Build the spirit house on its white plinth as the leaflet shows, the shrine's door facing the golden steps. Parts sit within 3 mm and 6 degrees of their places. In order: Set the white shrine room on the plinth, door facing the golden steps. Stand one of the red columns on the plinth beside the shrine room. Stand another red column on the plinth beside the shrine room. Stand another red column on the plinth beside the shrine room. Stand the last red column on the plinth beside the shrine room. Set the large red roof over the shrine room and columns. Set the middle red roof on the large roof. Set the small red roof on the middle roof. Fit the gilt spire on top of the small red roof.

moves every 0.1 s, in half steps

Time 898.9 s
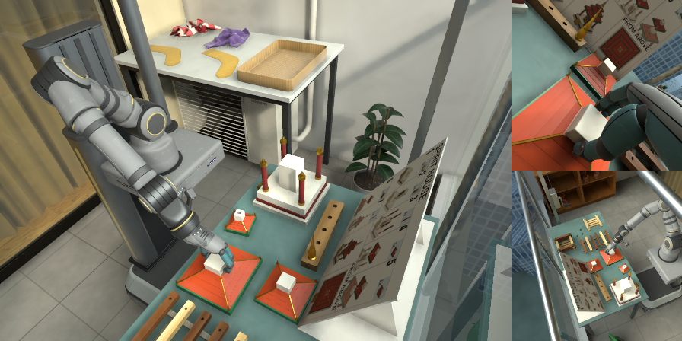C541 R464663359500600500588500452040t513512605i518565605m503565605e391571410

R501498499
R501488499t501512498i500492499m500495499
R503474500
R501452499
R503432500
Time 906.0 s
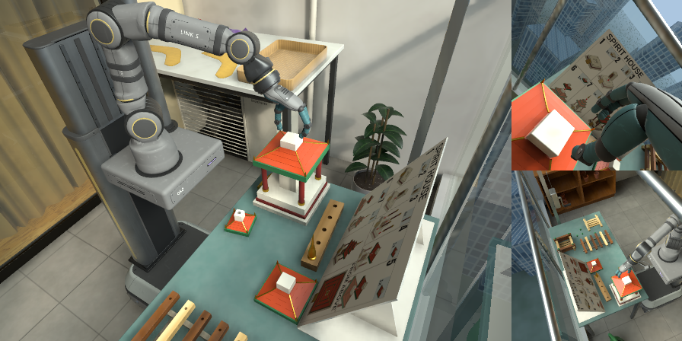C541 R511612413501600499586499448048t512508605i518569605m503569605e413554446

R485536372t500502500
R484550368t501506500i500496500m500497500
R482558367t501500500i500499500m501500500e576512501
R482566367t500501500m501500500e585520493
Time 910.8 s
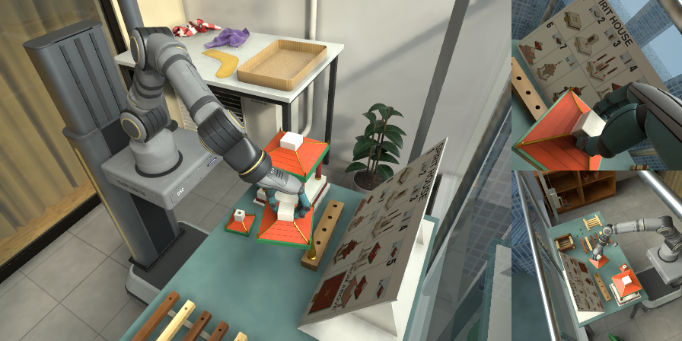C541 R505623363500600500598500481028t513518605i518559606m504560605e438564430

R510434582501450499500
R510438582500450500500
R510442582500450500500
R510444585500450500500
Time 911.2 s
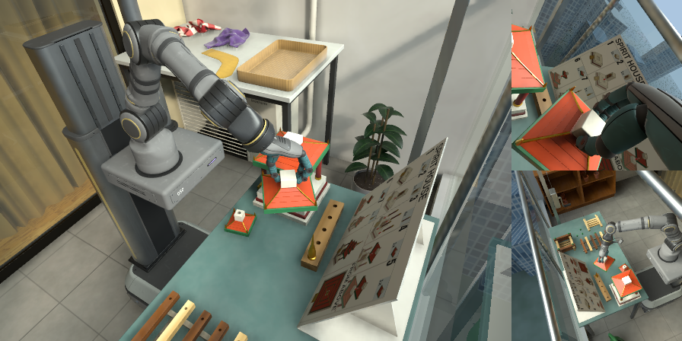C541 R507613377501600499600499508028t514518604i518559606m504559605e434561433

R509446584501450501500
R510448582501450501500
R510450582501450501500
R510454582501450499500
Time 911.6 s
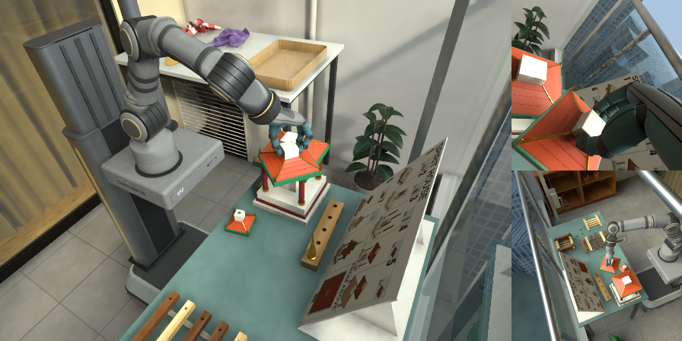C541 R508605390500600500594500535028t514518604i518559606m504559605e432560435

R509456584501448499500
R510460582500450500500
R510462582500450500500
R510466582500450500500t500508499i499494499
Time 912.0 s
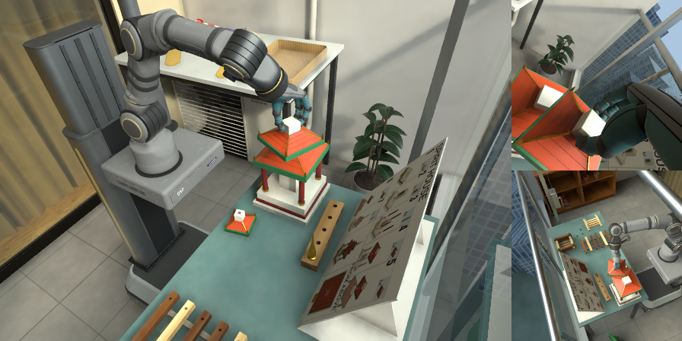C541 R510599403501600500580500559028t514518604i518559606m504559605e432560437

R510474582501450501500
R509482581501452501500
R507494574501456501500
R506508564501460499500
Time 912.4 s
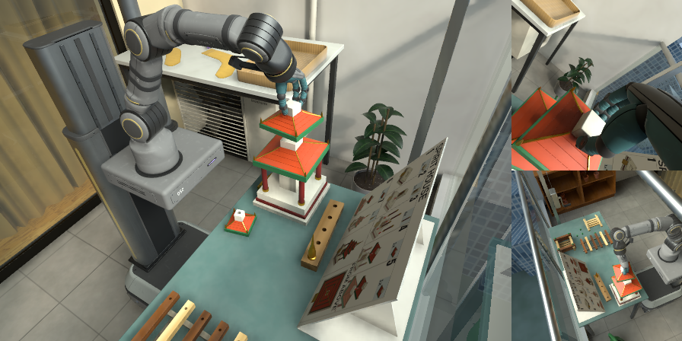C541 R512597416500600500562500578028t514518605i517559606m503559605e434560438

R506524550501468499500
R505538534501478499500
R503552520
R501558510500494500500e504500510
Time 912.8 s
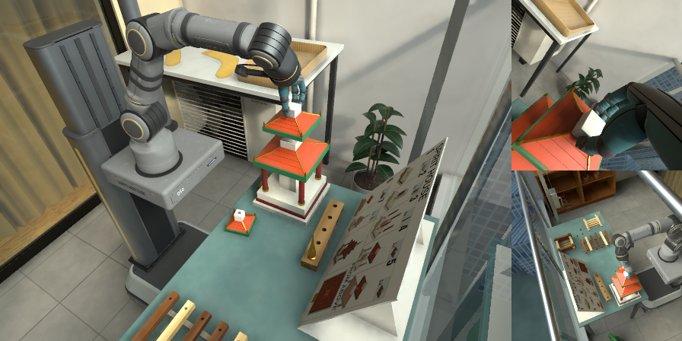C541 R512603422501600500553499585028t514518605i517559606m503559605e435560439

R499554504
R500544500
R499526499
Rt499508498i500494498
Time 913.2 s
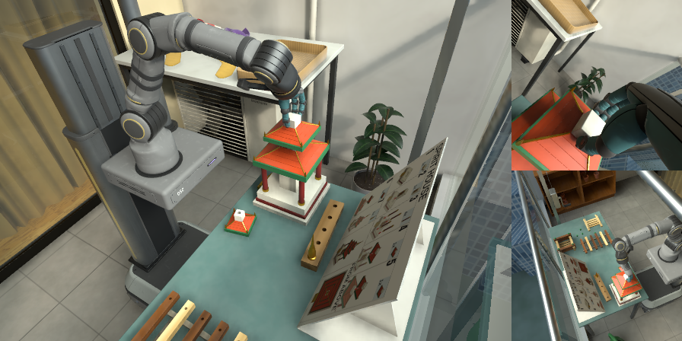C541 R512610422500600500552500586028t514518605i517559606m503559605e435560440

hold
hold
hold
R499500499
R497502500499502499500
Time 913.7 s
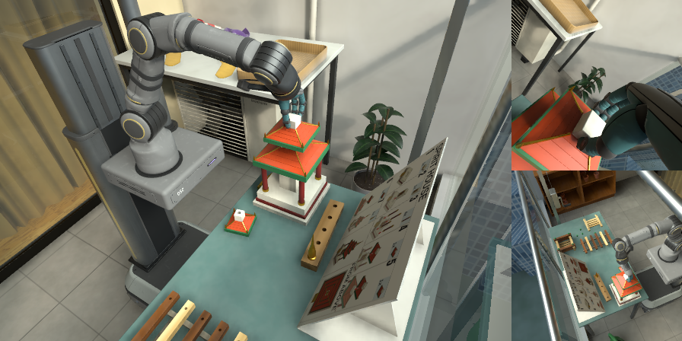C541 R512610422500600500552500586028t512518604i517558605m503559605e435560440

R496504501500504497500
R496506501
R497510500
R499512499
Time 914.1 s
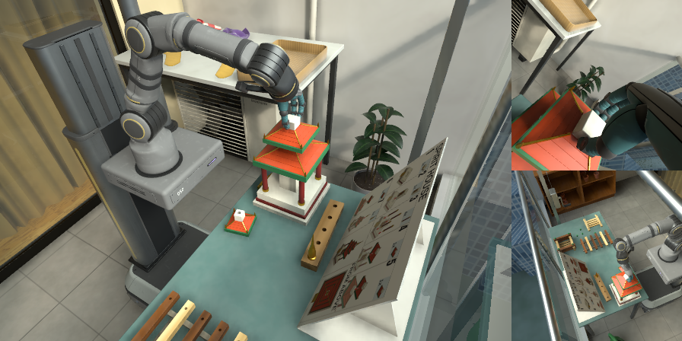C541 R512611422502600500553499585028t512518604i517558605m503559605e434560440

R500512500
R501514499
R500514500
Rt502508499
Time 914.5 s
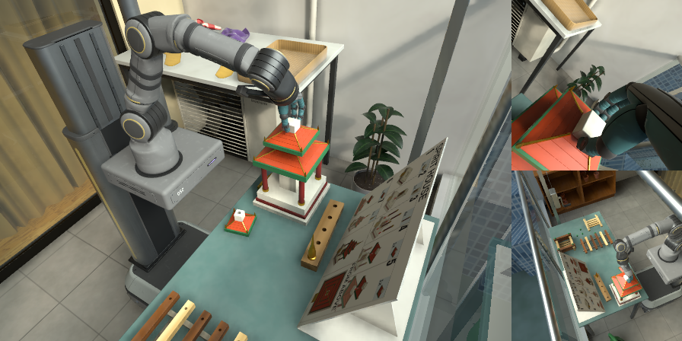C541 R512614422502600500553499585028t512518604i517558605m503559605e434560440

R499504499
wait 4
Rt500504500i500497500m500499500
Rt500499500i500501500m500501500
hold
Rt500498500i500502500m500502500
Rt500498500i500502500m500502500
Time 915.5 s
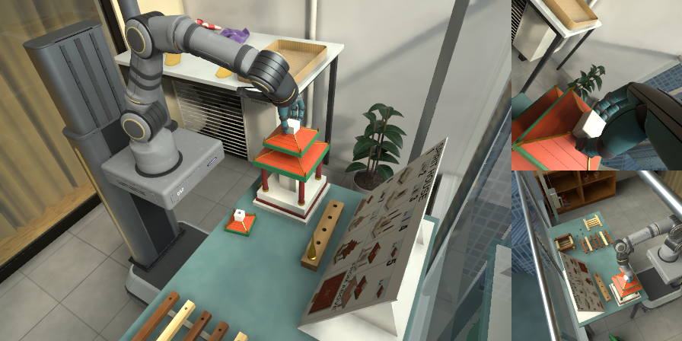C541 R512614422502600500553499585032t513516605i518561605m503561605e434560440

Rt500497500i500503500m500504500
Rt500495500i500506500m500505500
Rt500496500
Rm500503500
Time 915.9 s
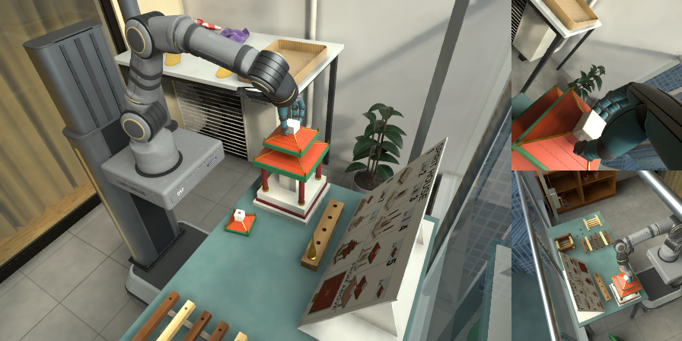C541 R512614422502600500553499585042t513512605i518566605m503566605e434560440

hold
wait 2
R499486499
R497470497
R493454493500498500500
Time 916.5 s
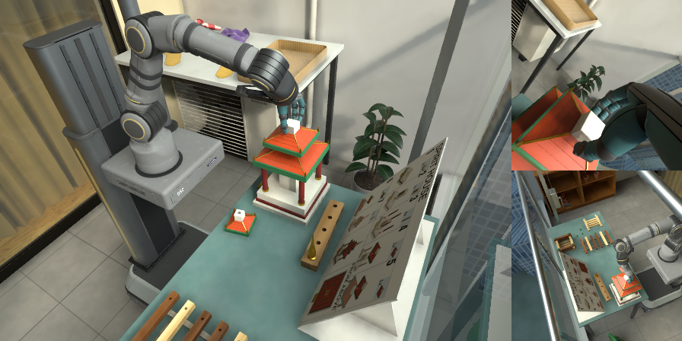C541 R512613422502600500553499585043t513511605i518567605m503567605e434560440

R485448487500496500500t500504500i500497500m500497500
R465446475500494500500t500503500i500499500m500499500
R445452461500490500500t500507499i500496500m500498500
R422468445500486500500t500501500i500499500
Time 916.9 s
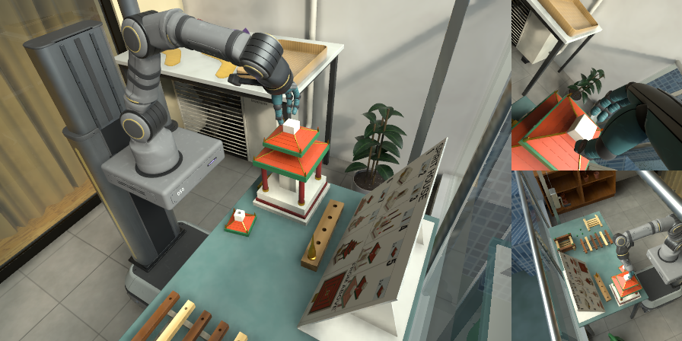C541 R507604419502600500551499586037t513515604i518565605m503566605e432559440

R406488435500484503500t500504500i500497500m500498500
R398512429500482503500t500499500i500499500m500498500
R397532428500482503500t500502500i500498500m500499500
R401552432500482503500t500499500i501500500m500499500
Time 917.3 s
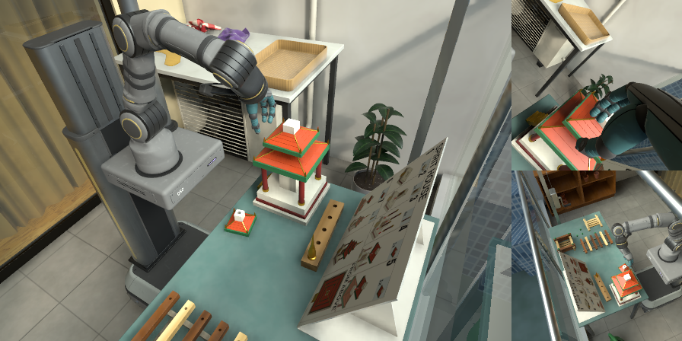C541 R492605409501600500543500590033t513517604i518562605m503563605e428558438

R408570436500484503500i501500500
R420588446500486503500i500501500
R437602455499490501500
R455616468500492500500
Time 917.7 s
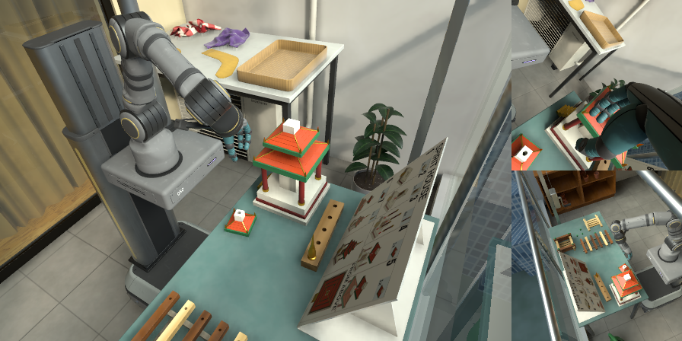C541 R479617400500600500535500594034t513516604i518563605m503563605e427558436

R469626480
R483634488
R492636494
R497626497e544524474
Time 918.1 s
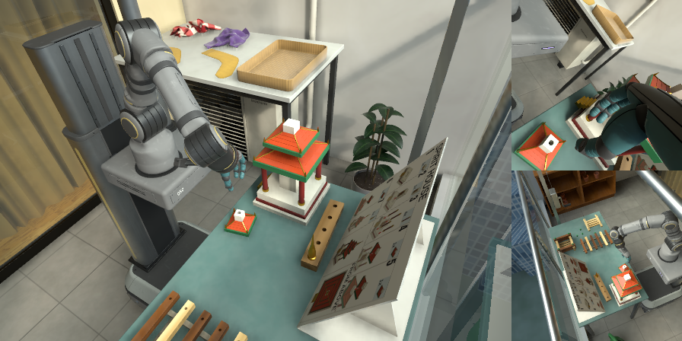C541 R475638397501600500533499594034t513516604i518563605m503563605e431561432

R499612499
R500588500
R499566499
R500538500
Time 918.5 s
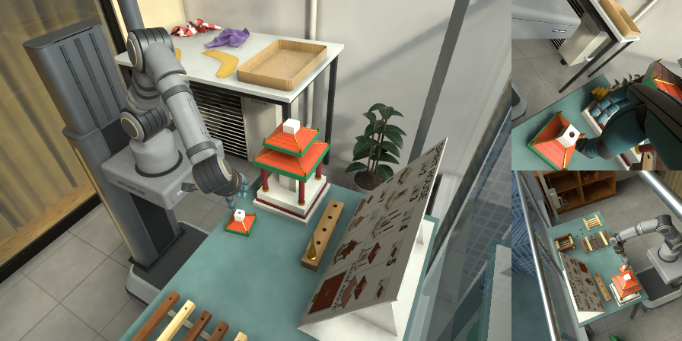C541 R475654397500600500533500594034t513516604i518563605m503563605e437564428

R500518500
R500506500
hold
hold
hold
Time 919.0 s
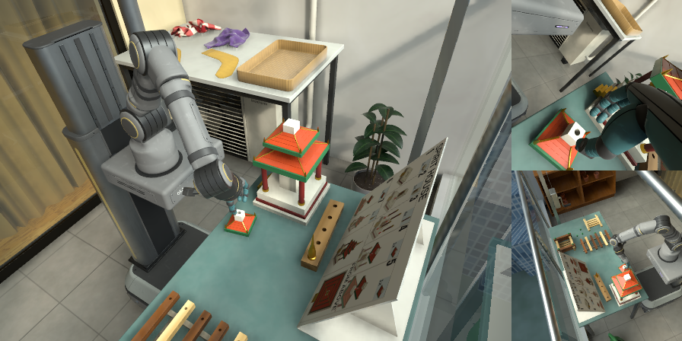C541 R475656397500600500533500594034t513516604i518563605m503563605e438565427

R499512499
R497528500500500503500
R499542501
R500548500t500503500i500497500m500498500
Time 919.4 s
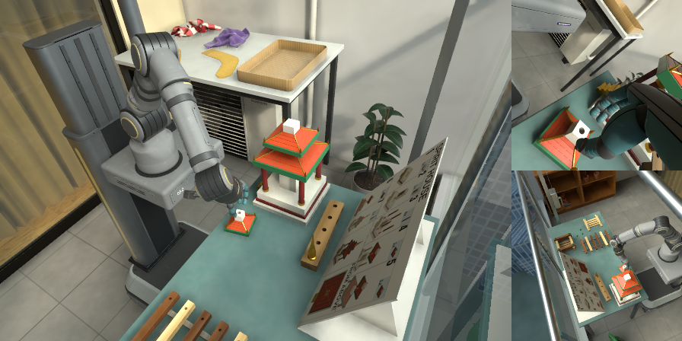C541 R475660397500600500533500594034t513516604i518563605m503563605e439566426

R500544500t500505500i500495500m500495500
R500534500i500495500
R500522500t500504500i500495500m500495500
Rt500504500i500495500m500495500
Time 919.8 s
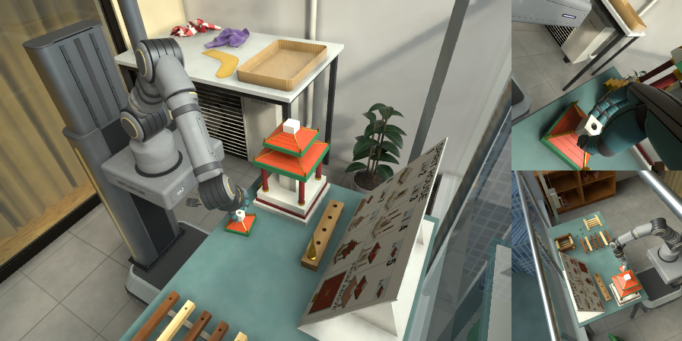C541 R475666397499600500533500594024t513521604i518558605m503558605e441569424

Rt500504500i500495500m500495500
Rt500504500i500495500m500495500
Rt500501500i500499500m500500499
Rt500506498i500497498m500500499
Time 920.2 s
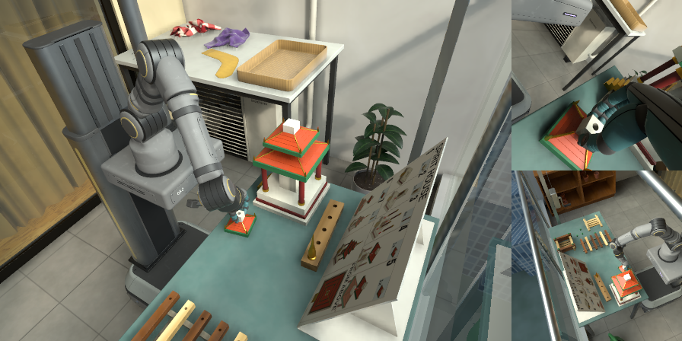C541 R475666397499600500533500594019t513522605i518554606m503554605e442569424

Rt500508498
Ri500495499m500497500
R500496500
R500488500
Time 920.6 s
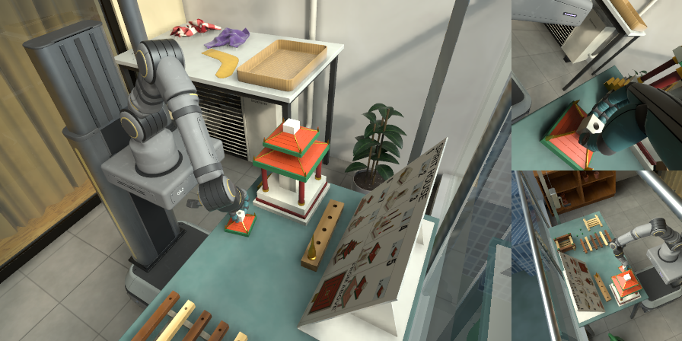C541 R475666397499600500533500594018t513523604i518554605m503555605e442569424

R500476500m500497499
R500456500
R499438499
R499414499
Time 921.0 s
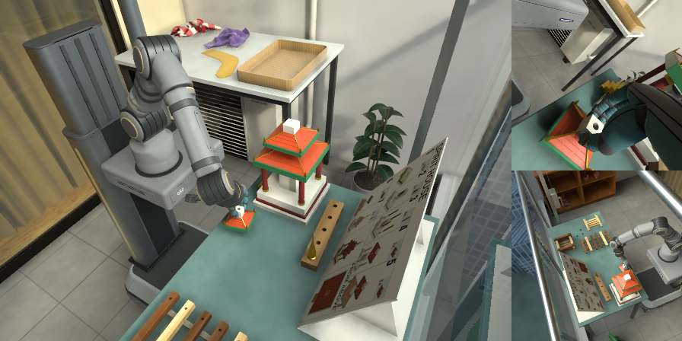C541 R475661397499600500533500594018t513523604i518554606m503554605e439567426

R500396500
R500380500
R500368500
R500362500
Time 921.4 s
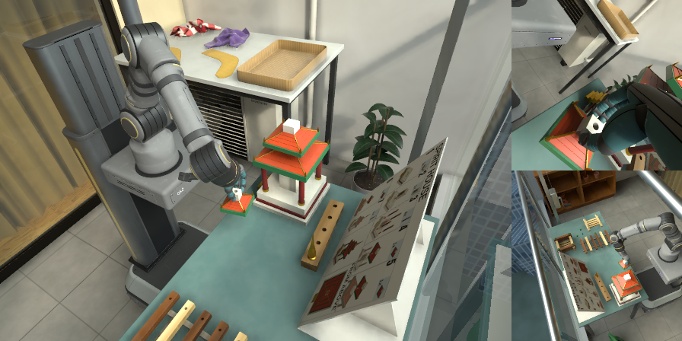C541 R475643397499600500533501594018t513523604i518554606m503554605e433561431

R500360500
R506362503
R513364507500502500500t502507498
R525368517500504500500
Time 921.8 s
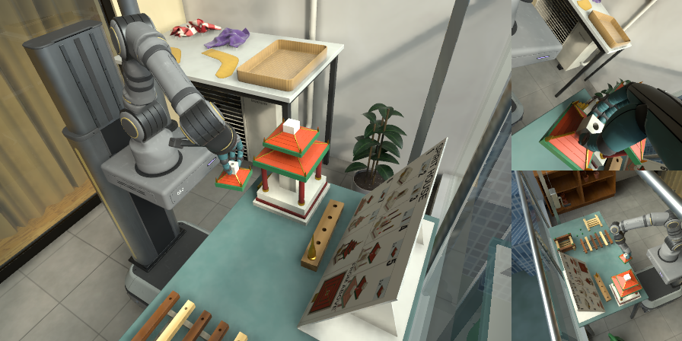C541 R476621397499600499534501594018t513523604i518554606m503554605e427558435

R536374526500506500500
R552384536501508499500
R564396543501510499500
R578410552501512499500
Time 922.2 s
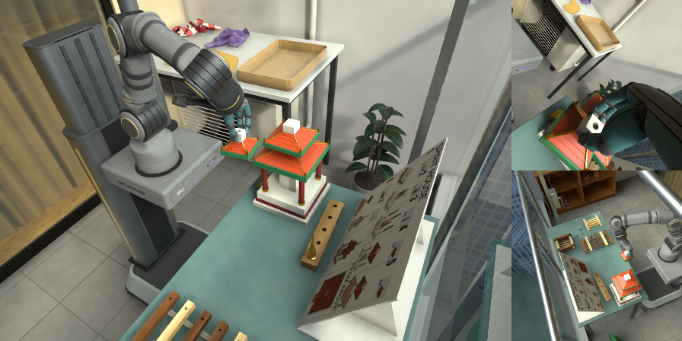C541 R483602402500600499537501593018t514523604i518554606m503554605e426558437

R590424561501514499500
R598440567500516500500
R604456570500518500500
R602478568501518499500
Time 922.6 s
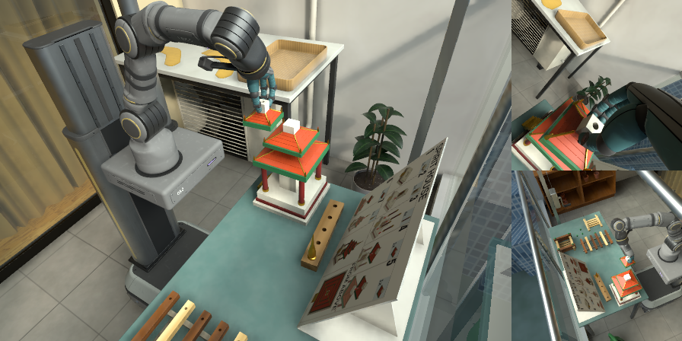C541 R498591412499600499545501589018t514523604i518554606m503554605e431559437

R595496564501516499500t500507498e539514512
R573514549501512499500
R549524533501508499500
R528534517
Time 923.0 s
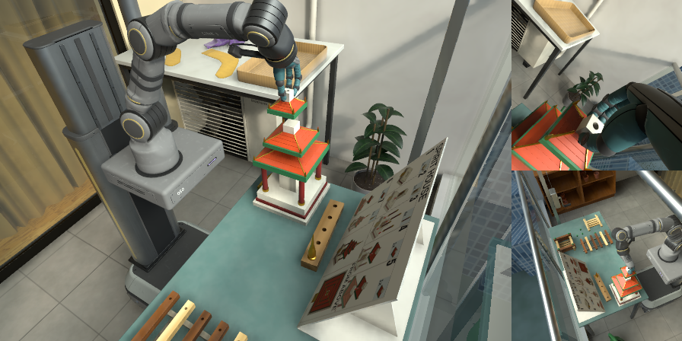C541 R510592421499600500551500586018t513523604i518554606m503554605e436561439

R513540507
R504540501499502499500
R500534500
R499522499
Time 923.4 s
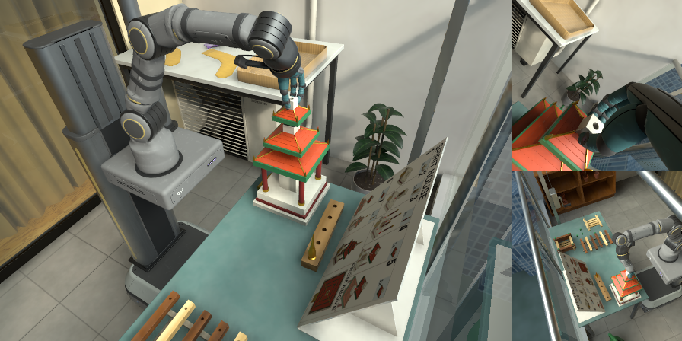C541 R512598422500600500552500585018t513523604i518554606m503554605e435560440

R499512499500500500500
hold
hold
hold
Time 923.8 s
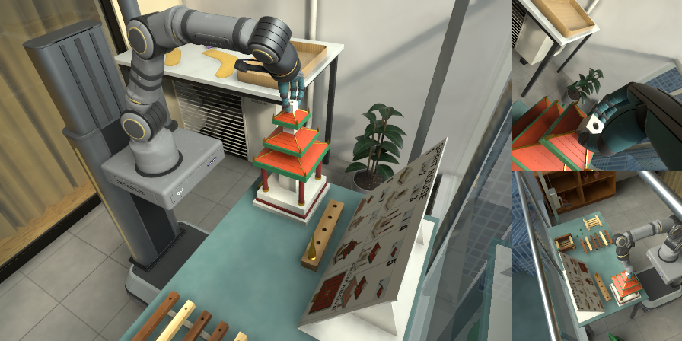C541 R512600422500600500552500585018t513523604i518554606m503554605e435560440

hold
R500500497503500500500
R501502496506498497500
R500504494509498497500t499507499i499495498
R499508496
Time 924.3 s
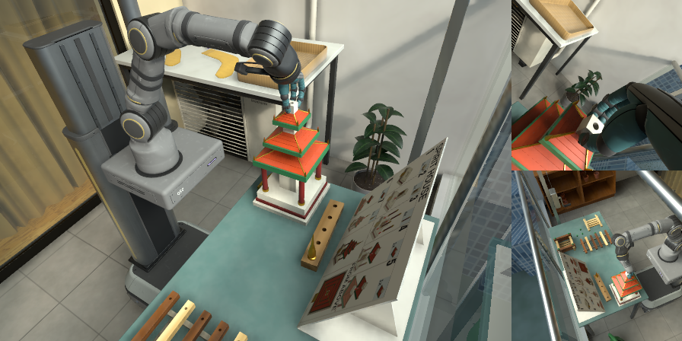C541 R512600422501600502552497586018t513523604i518553605m503554605e436560439

R500512497
R499514499
R499514499
R499514499
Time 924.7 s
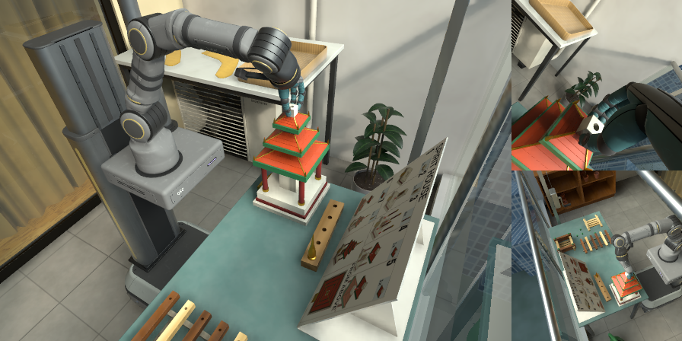C541 R512603422501600504552496586018t512523605i517553605m503554605e436561439

R500512500
hold
hold
hold
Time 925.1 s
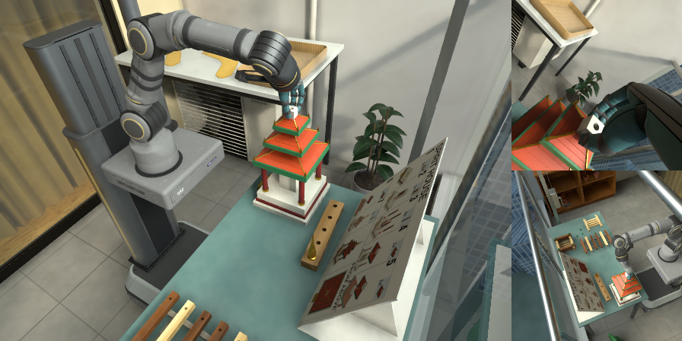C541 R512604422501600504552496586018t512523605i517553605m503554605e436560439

R500500497
hold
R500502497
R501502496
hold
